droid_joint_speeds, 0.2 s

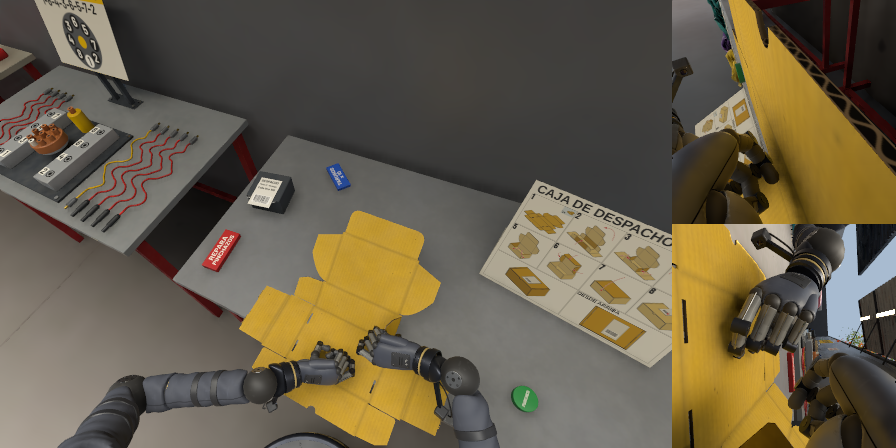R joints 33 32 -38 96 98 -62 -110, 523 -39 863, 51 55 -67, -57 79 21, 26, tips 17 18 107, 16 75 108, 6 44 74, -10 40 66, -21 39 60. L joints 15 38 -55 122 1 -36 -36, 467 39 806, 87 -1 -49, 2 100 1, 27, tips 16 -18 107, 16 -77 108, 6 -43 74, -10 -40 66, -21 -39 60. Torso joints 654. Base. Camera 315 -111 1702, 46 31 -83, 45 -89 -8

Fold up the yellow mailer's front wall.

[-0.08, 0.36, 0.06, 0.42, 0.00, -0.09, 0.52, 0.73, 0.000, 0.000, 0.000, 0.000, 0.000, 0.000, 0.000, 0.000, 0.000, 0.000, 0.000, 0.000, 0.000, 0.000, 0.000, 0.30, -0.11, 0.03, 0.30, 0.35, -0.98, 0.08, 0.45, 0.006, 0.077, 0.071, -0.001, -0.065, 0.083, 0.000, 0.000, 0.000, 0.000, 0.000, 0.000, 0.000, 0.000, 0.000, 0.000, 0.000, 0.000, 0.00]
